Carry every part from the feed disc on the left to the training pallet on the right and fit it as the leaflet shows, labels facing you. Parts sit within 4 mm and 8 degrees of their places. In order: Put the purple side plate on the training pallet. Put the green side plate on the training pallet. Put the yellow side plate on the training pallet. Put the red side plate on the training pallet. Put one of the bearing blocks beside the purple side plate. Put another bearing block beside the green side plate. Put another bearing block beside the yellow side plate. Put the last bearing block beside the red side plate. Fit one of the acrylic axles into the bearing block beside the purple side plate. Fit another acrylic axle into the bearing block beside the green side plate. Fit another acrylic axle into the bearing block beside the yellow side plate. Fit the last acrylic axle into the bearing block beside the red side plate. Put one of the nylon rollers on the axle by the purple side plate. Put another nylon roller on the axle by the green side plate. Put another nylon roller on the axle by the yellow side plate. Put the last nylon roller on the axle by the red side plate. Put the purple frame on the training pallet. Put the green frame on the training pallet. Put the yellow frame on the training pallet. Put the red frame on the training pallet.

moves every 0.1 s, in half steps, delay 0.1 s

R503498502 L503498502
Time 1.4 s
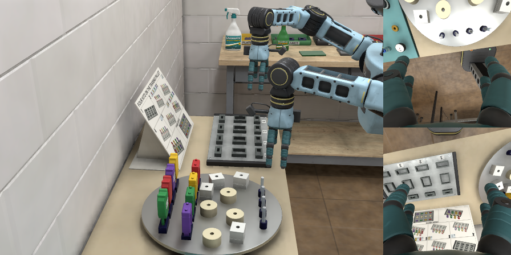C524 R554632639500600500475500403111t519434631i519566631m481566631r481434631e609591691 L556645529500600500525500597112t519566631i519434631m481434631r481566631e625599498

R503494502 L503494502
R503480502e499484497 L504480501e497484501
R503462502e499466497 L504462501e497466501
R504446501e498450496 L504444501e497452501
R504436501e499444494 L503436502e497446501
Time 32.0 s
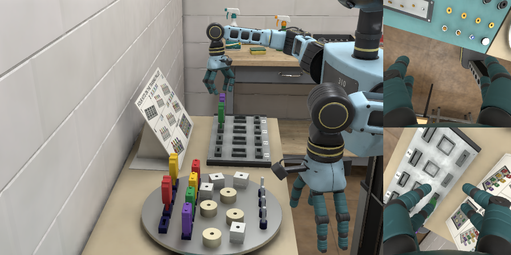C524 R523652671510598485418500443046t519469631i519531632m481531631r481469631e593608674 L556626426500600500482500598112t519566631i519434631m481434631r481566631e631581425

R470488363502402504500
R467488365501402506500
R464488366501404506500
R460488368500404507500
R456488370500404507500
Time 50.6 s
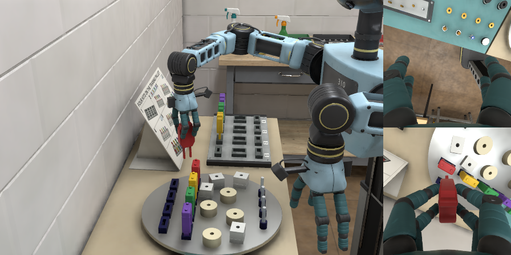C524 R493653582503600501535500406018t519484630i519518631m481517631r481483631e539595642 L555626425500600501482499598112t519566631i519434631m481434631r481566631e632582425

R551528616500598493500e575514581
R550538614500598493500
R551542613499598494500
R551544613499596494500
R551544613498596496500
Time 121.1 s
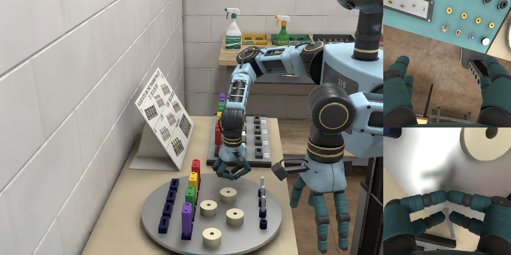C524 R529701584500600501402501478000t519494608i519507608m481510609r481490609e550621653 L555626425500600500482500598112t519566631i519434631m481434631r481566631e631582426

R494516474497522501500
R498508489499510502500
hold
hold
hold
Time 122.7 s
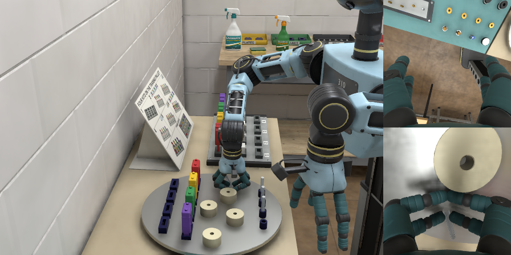C524 R528707577500600501400500497000t519494608i519507608m481510609r481490609e547626647 L555626425500600500482500598112t519566631i519434631m481434631r481566631e631582425

Rm500497499
hold
hold
Rt500499500i500499500m500498499r500502499
Rt500495501i500504501m500502500r500498500
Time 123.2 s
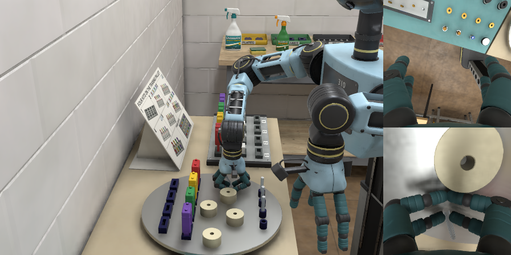C524 R528707577500600501400500497000t519494608i519507608m481510609r481490609e547626647 L555626425500600500482500598112t519566631i519434631m481434631r481566631e631582426

R502500501t500490501i500510501m500507500r500493500
Rt500489500i500512500m500508500r500492500
Rt500490500i500511500m500507500r500493500
Rt500493500i500508500
Ri500506500
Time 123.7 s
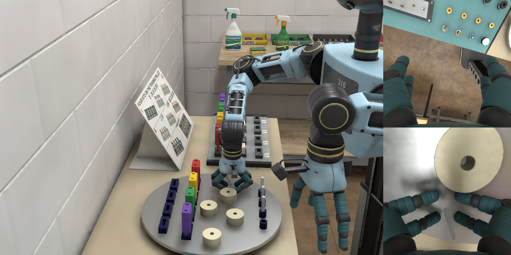C524 R528707577500600500400500497021t519481609i519518609m481518609r481482609e547626647 L555626425500600500482500598112t519566631i519434631m481434631r481566631e631582426

hold
Rt500498500
Rt500501500i500497499m500497499r500503499
Rt500504498i500493497m500494497r500506497
Rt500505498i500492497m500493497r500507497
Rt500504498
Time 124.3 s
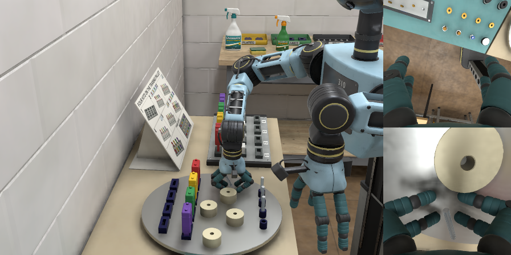C524 R528707577500600500400500497024t519480608i519520608m481517608r481483608e547626647 L555626425500600500482500598112t519566631i519434631m481434631r481566631e631582426

Rt500499502i500502502m500505502r500495502
Ri500504503m500506503r500494503
hold
R502498501
R502484504493498500500
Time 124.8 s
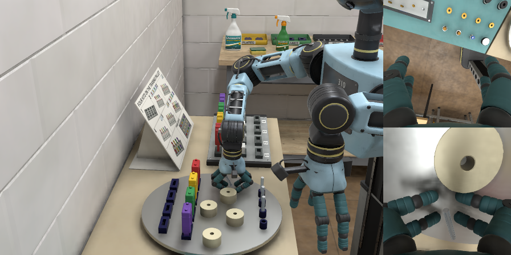C524 R528707577500600500400500497021t519481608i519518608m481518609r481482609e547626647 L555626425500600500482500598112t519566631i519434631m481434631r481566631e631582425

R502466508486496500500
R501452516470492498500
R501448523453488497500
R501452530439484494500
R499460533427480493500
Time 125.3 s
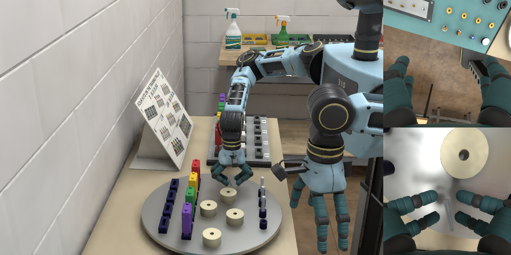C524 R529701579502599486400501493022t519481609i519519609m481519609r481481609e553622655 L555626425500600501482499598112t519566631i519434631m481434631r481566631e631582426

R497474532422482493500
R493486532425484492500
R490498525437490493500
R490506518450492495500
R493508510468496497500
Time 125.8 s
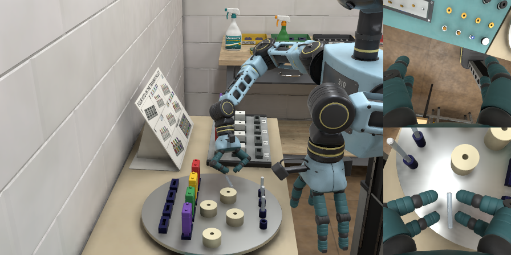C524 R529695584514580441402501479022t519481609i519519609m481519609r481481609e567616666 L556626426500600501482500598112t519566631i519434631m481434631r481566631e631582425

hold
hold
hold
hold
hold
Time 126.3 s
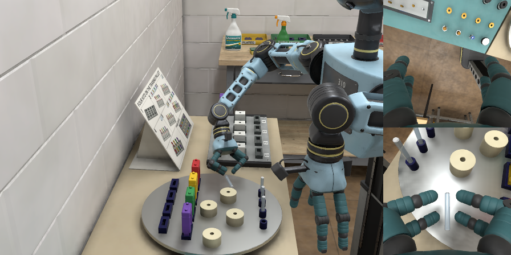C524 R528696585516570431403500478022t519481609i519519609m481519609r481481609e568617666 L556626426500600500482500598112t519566631i519434631m481434631r481566631e631582425

R502508501
R502516501
R503524499
R503526499
R503524499
R502518501
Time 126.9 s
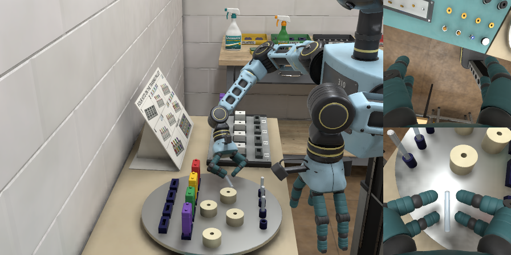C524 R528699585516570431403500478022t519481609i519519609m481519609r481481609e567619665 L555626426500600500482500598112t519566631i519434631m481434631r481566631e631582425

R502510501
R502506501
hold
hold
hold
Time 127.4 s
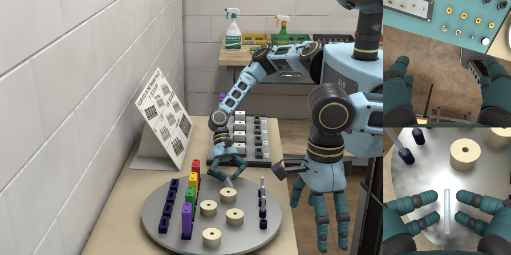C524 R528702585516570431403500478022t519481609i519519609m481519609r481481609e566620665 L555626426500600500482500598112t519566631i519434631m481434631r481566631e631582425

hold
hold
R502500501
hold
hold
R502502501
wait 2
Rt500505500i500495500m500495500r500505500
hold
Rt500505500m500495500r500505500
Rt500505500i500495500m500495500r500505500
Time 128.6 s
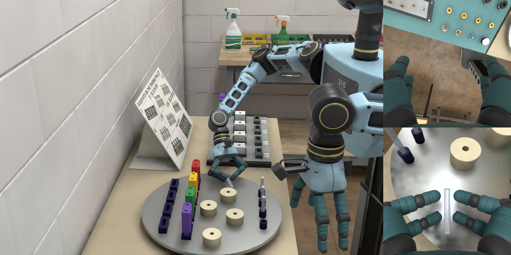C524 R528702585516571431403500478014t519485609i519515609m481515609r481485609e566621665 L556626425500600500482500598112t519566631i519434631m481434631r481566631e631582425

Rt500505500i500495500m500495500r500505500
Rt500505500i500495500m500495500r500505500
Rt500505500i500495500m500495500r500505500
Rt500505500i500495500m500501500r500499500
Rt500504500i500495500
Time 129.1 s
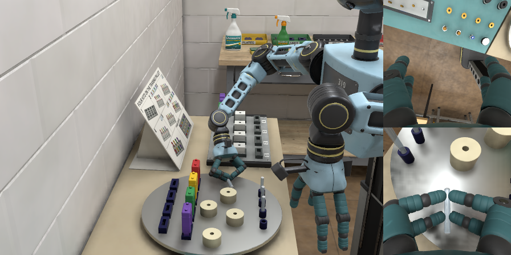C524 R528702585516571431403500478000t519492609i519509609m481510609r481490609e566621665 L556626426500600500482500598112t519566631i519434631m481434631r481566631e631582425

Rt500500499i500500499m500498499r500502499
Rt500500498i500499498m500496498r500504498
Rm500496499
Rt500501499i500498498m500496498r500504498
Ri500499499
Rm500497499r500503499
Ri500499500
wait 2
R502484501
R502468501502500501500
R499456502508498503500
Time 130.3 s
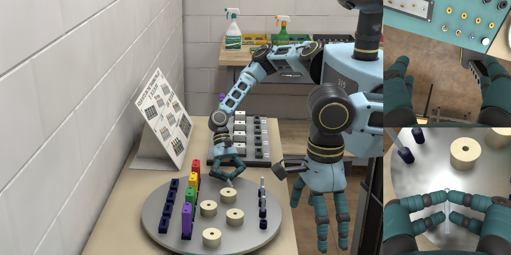C524 R528702585516571431403500478000t519494608i519507608m481510609r481490609e566620665 L555626426500600500482500598112t519566631i519434631m481434631r481566631e631582425

R499454502515494503500
R497458501525488505500
R494466501536482508500
R491476503544478513500
R488484506552474516500
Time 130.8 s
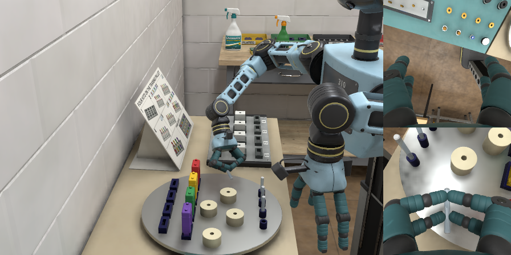C524 R527694585517579442404500472000t519494608i519507608m481510609r481490609e566616666 L556626426500600500482500598112t519566631i519434631m481434631r481566631e631582425

R485492507556472521500
R487496505561470525500
R487498505560470529500
R487500505561470532500e442506458
R488502506558470535500
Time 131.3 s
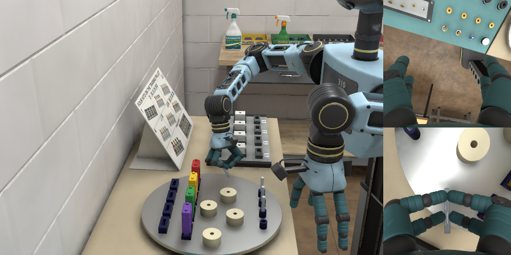C524 R524692587511597480412500453000t519494608i519507608m481510609r481490609e558618660 L555626426500600500482500598112t519566631i519434631m481434631r481566631e631582426

R489502505557470537500
R489504505555470540500
R491508506552470541500
R493512507551470542500
R493514507548470543500
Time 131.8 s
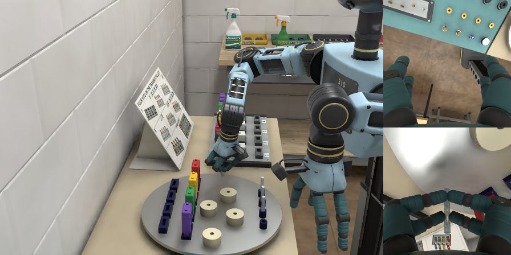C524 R521693589483597519424500435000t519494608i519507608m481510609r481490609e547620650 L555626425500600500482500598112t519566631i519434631m481434631r481566631e631582425

R493516507543472544500
R495518507539474542500
R498518506531478536500e479522456
R499516504524482529500
R499510504515488517500
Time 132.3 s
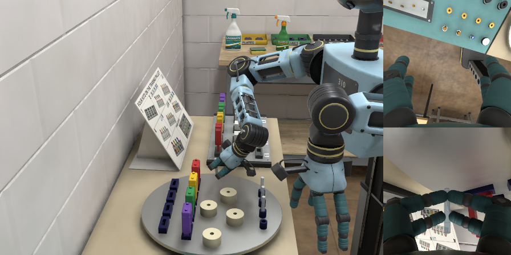C524 R518696591451578539438500422000t519494608i519507608m481510609r481490609e542626640 L555626425500600500482500598112t519566631i519434631m481434631r481566631e631582425

hold
hold
hold
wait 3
R503502502
R502502504
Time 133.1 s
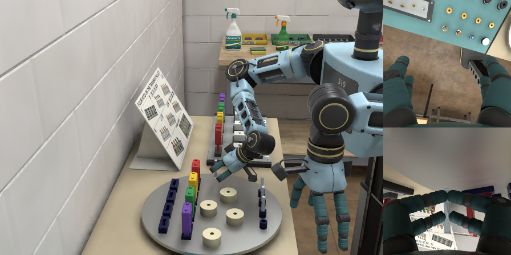C524 R517697591443571541442500419000t519494608i519507608m481510609r481490609e541627638 L555626425500600500482500598112t519566631i519434631m481434631r481566631e631581425

hold
hold
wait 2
R502502501
R502504501
R502506501
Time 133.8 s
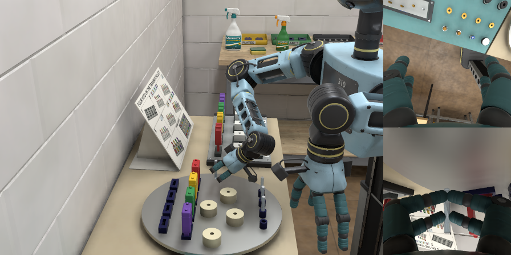C524 R518698591443571541442500419000t519494608i519507608m481510609r481490609e541627638 L555626425500600500482500598112t519566631i519434631m481434631r481566631e631581425

R502506501
R502506501
R502506501
R503506502
hold
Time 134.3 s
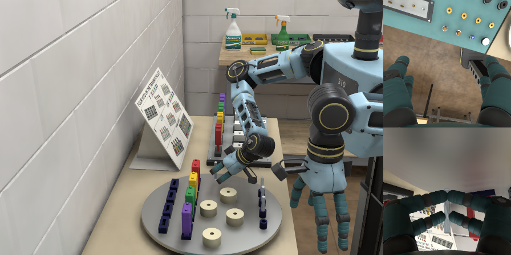C524 R517699591443571541442500419000t519494608i519507608m481510609r481490609e541628637 L555626425500600500482500598112t519566631i519434631m481434631r481566631e631581425

hold
hold
hold
Rt500497501i500503500m500501499r500499499
Rt500490501i500509501m500507500r500493500
Rt500486501i500513501m500510500r500490500
